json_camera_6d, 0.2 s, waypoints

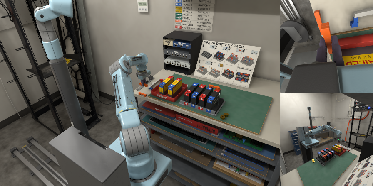R 25 -64 1473, 10 83 54, 60 -49 64, 10. Base. Camera 836, -9 -84 -54
{"arm": {"position": [0.025, -0.064, 1.473], "rotation": [-0.797, -0.262, 0.545, 0.597, -0.487, 0.638], "gripper": 0.010}, "base": [0.000, 0.000, 0.000]}

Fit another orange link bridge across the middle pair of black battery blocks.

{"arm": {"position": [0.057, -0.084, 1.430], "rotation": [-0.797, -0.260, 0.545, 0.596, -0.486, 0.639], "gripper": 0.000}, "base": [0.000, 0.000, 0.000]}
